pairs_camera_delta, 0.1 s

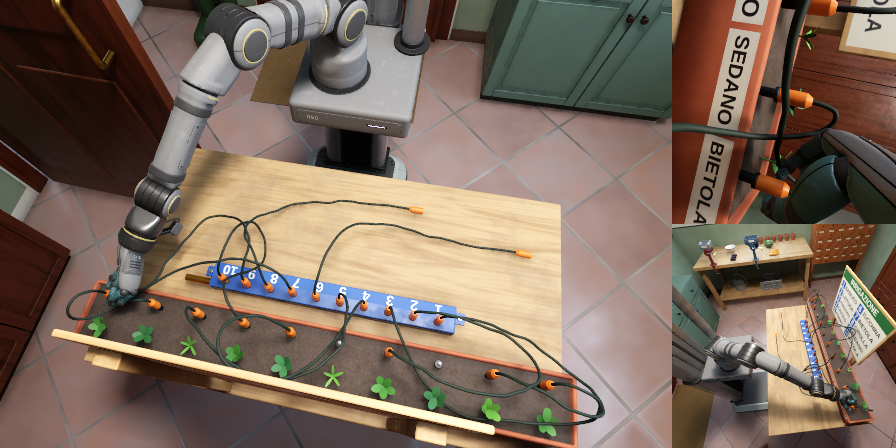R -431 131 807, -75 47 46, 23 85 -48, 10, tips 11 23 104, 13 57 105, 6 36 58. Base. Camera 892, -4 -41 -91

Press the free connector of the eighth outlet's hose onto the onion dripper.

position x=+0 y=+0 z=+0 grip=+1 thumb thumb_x=+1 thumb_y=-1 thumb_z=+0 index index_x=+0 index_y=+0 index_z=+0 middle middle_x=-1 middle_y=+0 middle_z=+2
